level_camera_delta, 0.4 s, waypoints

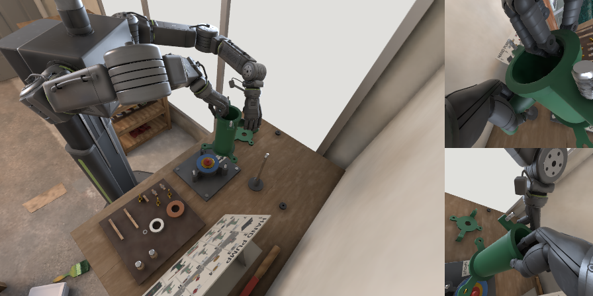R 25 534 593, 3 100 -9, 100 -3 6, 0, tips 14 32 103, 20 45 105, 6 45 105, -9 36 47, -18 35 43. L 137 585 601, 0 100 0, -5 0 100, 1, tips 13 -31 102, 17 -47 104, 4 -43 104, -11 -55 102, -24 -58 92. Base. Camera 839, 6 77 64, 100 -7 0

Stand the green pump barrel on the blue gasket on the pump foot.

R459494453500444501499t501532482i495480489m497482489r500500500l501499501 L443490506500445500499t505466480i499521490m501508495r501506498l501503499
